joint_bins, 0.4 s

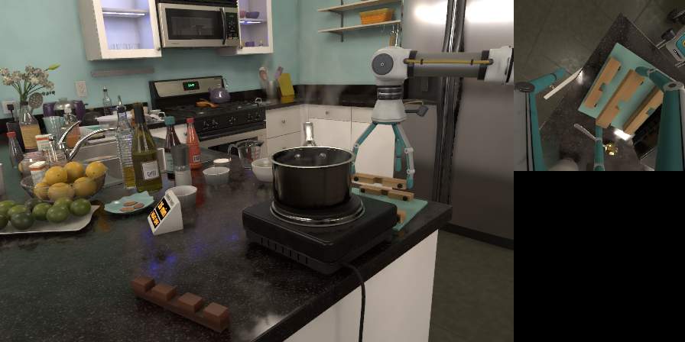R joints 79 54 -75 78 81 -94 -78, 642 -453 65, 0 -1 -100, -18 98 -1, 154, tips 0 -81 200, 74 41 199, -74 41 199. Torso joints 407. Base. Camera 100 392 371, 76 -58 -28, -62 -79 -5

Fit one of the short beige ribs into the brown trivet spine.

136 132 129 134 131 123 124 203 128 128 128 124 127 128 131 127 127 128 128 128 128
